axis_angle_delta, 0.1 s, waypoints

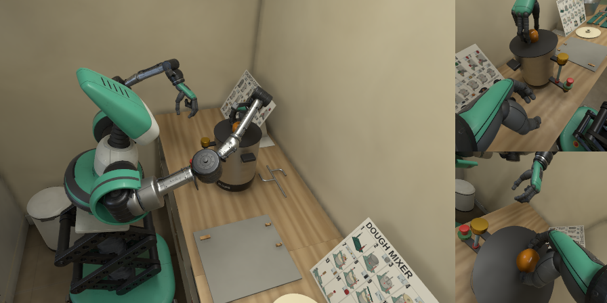R 570 61 297, -1 -1 -100, -23 97 0, 52, tips 15 13 125, 24 80 126, 7 80 126, -10 40 66, -22 39 60. L 377 252 269, -30 -31 -90, -90 41 15, 37, tips 15 -20 124, 24 -73 125, 6 -73 125, -10 -40 66, -22 -39 60. Base. Camera 166 -917 1034, 27 72 -64, 95 -30 6

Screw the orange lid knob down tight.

right position: 0.0 0.1 0.0; rotation: 0.00 0.01 -1.00 2.0; gripper: 4.3; thumb: 0.0 0.4 0.0; index: 0.0 -0.5 0.0; middle: 0.0 -0.6 0.0; ring: 0.0 0.0 0.0; little: 0.0 0.0 0.0
left position: 0.0 0.0 0.0; gripper: 3.8; thumb: 0.1 0.0 0.0; index: 0.0 0.0 0.0; middle: 0.0 0.0 0.0; ring: 0.0 -0.1 -0.1; little: 0.0 0.0 0.0
base: 0.0 0.0 0.1
